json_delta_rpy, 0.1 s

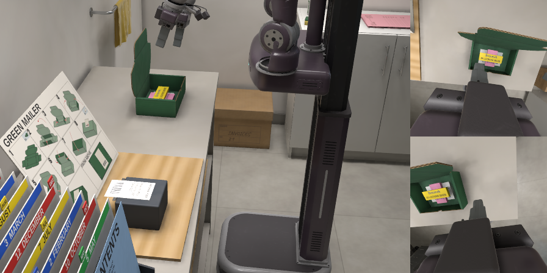R 439 -200 161, 18 16 -97, -1 -99 -16, 0. L 447 88 260, 33 0 -94, 0 -100 0, 0. Base. Camera 98 1845 881, 10 -87 -48, -99 -12 2

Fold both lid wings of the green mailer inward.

{"right": {"position": {"x": 18.8, "y": 3.0, "z": 3.2}, "rotation": {"roll": 3.8, "pitch": -0.7, "yaw": -0.2}}, "left": {"position": {"x": 16.2, "y": -8.4, "z": 7.8}}}
